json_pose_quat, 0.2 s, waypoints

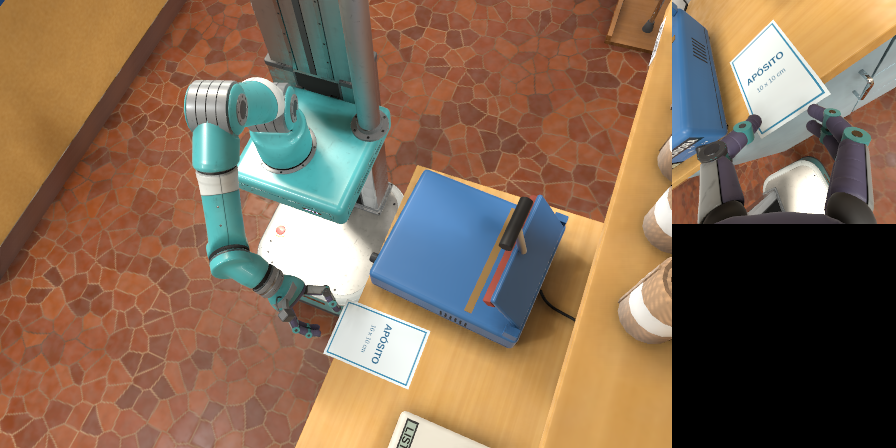R 411 271 42, 5 75 -66, 82 -41 -40, 46, tips 0 -30 122, 10 30 123, -10 30 123. Camera 599 529 1107, -32 -27 -91, -40 91 -13
{"arm": {"position": [0.411, 0.271, 0.042], "rotation": [0.352, -0.813, -0.414, -0.211], "gripper": 0.046, "thumb": [0.000, -0.030, 0.122], "index": [0.010, 0.030, 0.123], "middle": [-0.010, 0.030, 0.123]}}

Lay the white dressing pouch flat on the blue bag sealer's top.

{"arm": {"position": [0.412, 0.257, 0.032], "rotation": [0.347, -0.674, -0.592, -0.274], "thumb": [0.000, -0.031, 0.122], "index": [0.010, 0.031, 0.123]}}
